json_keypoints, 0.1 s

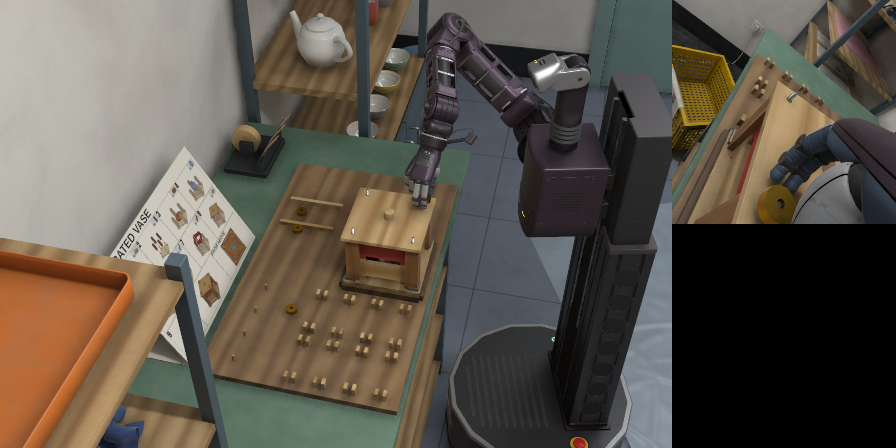R 351 31 191, 0 -1 -100, 49 87 0, 33, tips 12 16 105, 20 62 105, 5 62 106, -8 34 54, -18 33 49. Base. Camera 491 1536 1468, 3 -74 -67, -100 -1 -4
{"arm": {"points": [350.6, 31.4, 310.6, 338.0, 7.7, 190.7, 363.7, 53.9, 190.5], "thumb": [12.0, 16.5, 104.5], "index": [20.1, 62.3, 105.3], "middle": [5.1, 61.6, 105.6], "ring": [-8.5, 34.3, 54.0], "little": [-17.9, 33.3, 48.7]}, "base": [0.0, 0.0, 0.000]}

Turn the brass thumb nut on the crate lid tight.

{"arm": {"points": [352.3, 31.3, 310.4, 350.7, 4.8, 190.5, 352.8, 57.5, 190.4], "thumb": [12.1, 16.8, 104.2], "index": [20.1, 62.3, 105.9], "middle": [5.1, 61.7, 105.6], "ring": [-8.5, 34.3, 54.2], "little": [-18.2, 33.3, 49.3]}, "base": [0.0, 0.1, 0.000]}
